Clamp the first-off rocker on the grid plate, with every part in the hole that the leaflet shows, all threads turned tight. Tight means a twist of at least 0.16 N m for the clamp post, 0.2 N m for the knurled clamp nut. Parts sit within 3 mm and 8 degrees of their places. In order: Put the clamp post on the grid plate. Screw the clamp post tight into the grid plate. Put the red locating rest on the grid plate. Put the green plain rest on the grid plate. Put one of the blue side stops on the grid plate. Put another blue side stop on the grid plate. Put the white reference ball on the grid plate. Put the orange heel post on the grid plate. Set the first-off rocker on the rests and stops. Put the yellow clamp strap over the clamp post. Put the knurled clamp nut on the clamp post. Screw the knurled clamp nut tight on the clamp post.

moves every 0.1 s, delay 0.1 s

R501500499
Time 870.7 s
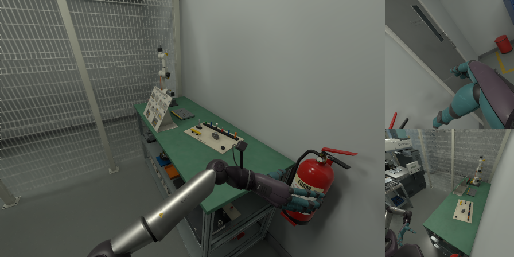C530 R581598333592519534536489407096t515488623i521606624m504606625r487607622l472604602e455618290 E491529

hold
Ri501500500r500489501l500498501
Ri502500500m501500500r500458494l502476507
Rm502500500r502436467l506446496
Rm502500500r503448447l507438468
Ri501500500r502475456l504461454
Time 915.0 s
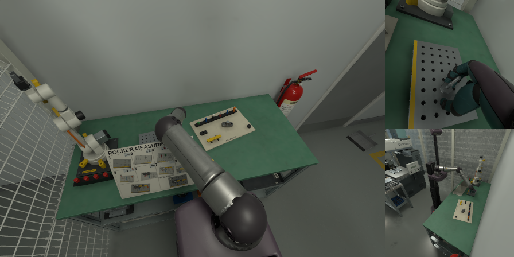C554 R454725397496599483403500524030t515525624i524573626m506568624r490540566l478539560e483621333 E489553

R513499507m500501501
R502500504i499493498
R488500502i499491498
R475499501i499490498m500501500
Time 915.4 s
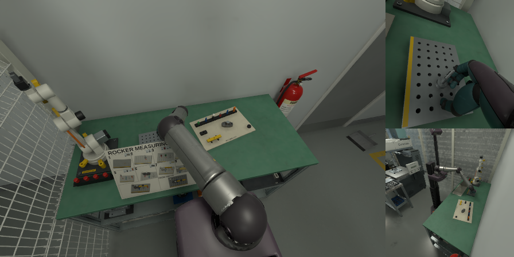C554 R454726400496599483403500524030t515525624i524571625m506568625r490540566l478539560e484623334 E489553

R472499500i500494499
R483499498i500500501
R497499494i500503501
R503498490
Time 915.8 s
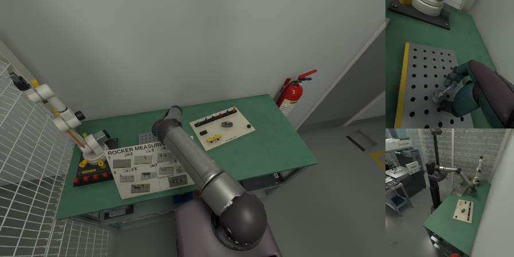C554 R448726399496599484403500524031t513522624i523567625m506569625r490540566l478539560e482624333 E489553

R503499487t503503500
R500499485
R496499486t506503500
R490499489t507504500
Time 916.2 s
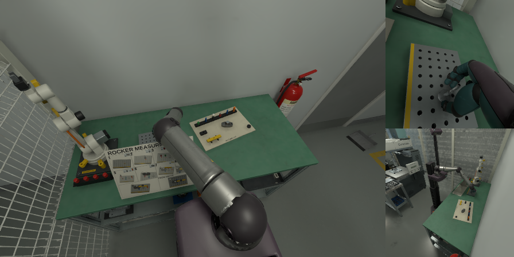C554 R448726396496599484403500524033t512521625i523569625m506569625r490540566l478539560e480621331 E489553

R491499492t507506500
R509499488t505508499
R528498484t502509499
R528499488t499505499
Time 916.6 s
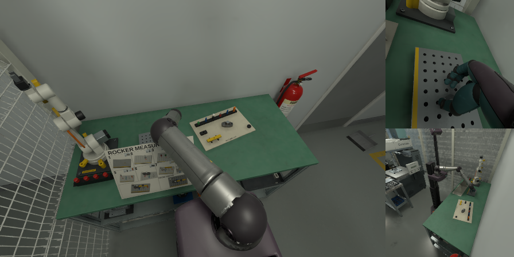C554 R450726392496599484403500524027t519526624i523569625m506569625r490540566l478539560e479618330 E489553

R513498498t497499500
R503499508t497497500
R502500513t497497500m500496499
R505499515m500495499
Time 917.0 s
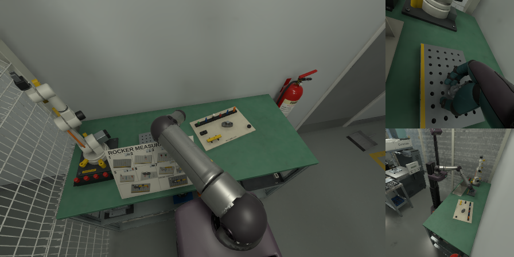C554 R453725393496599484403500524030t516525624i523569625m507573626r490540566l478539560e480618331 E489553

R506499515
R507499514m500494498
R509499513
R512500510m499496499
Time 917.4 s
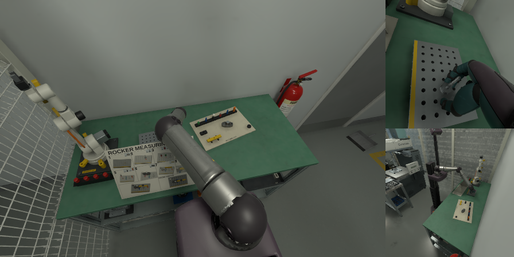C554 R454725397496599483403500524030t515525624i524573626m507567624r490540566l478539560e483621333 E489553

R513500507m500501500
R502500504i499493499m500502501
R490499503i499491498m500503501
R486499501i500490498
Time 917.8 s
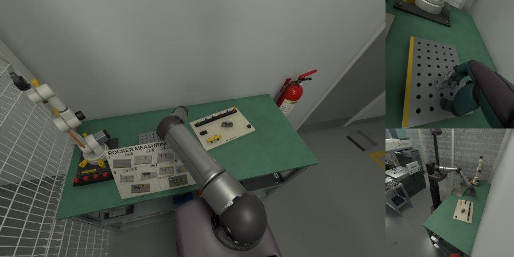C554 R454726400496599483403500524030t515525624i523571626m506568625r490540566l478539560e484623334 E489553

Ri500493498
Ri500500501
Ri500503501
Ri500504501
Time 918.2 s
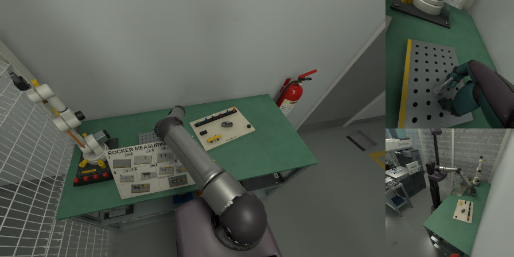C554 R452725400496599484403500524028t515525624i523567625m506569625r490540566l478539560e484623334 E489553

R499499499
R490500499
R482500499499500501500
R487500497
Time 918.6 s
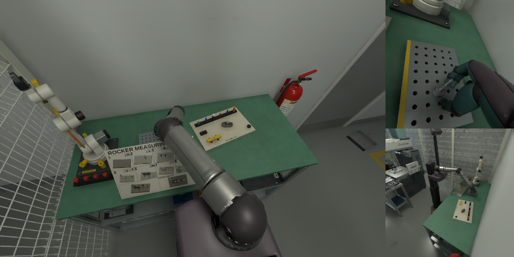C554 R449726400496598483403500524030t515524624i524569625m506569625r490540566l478539560e483624333 E489553

R498499494
R503499489t502503500
R503499486t503503500
R500499485t505503500
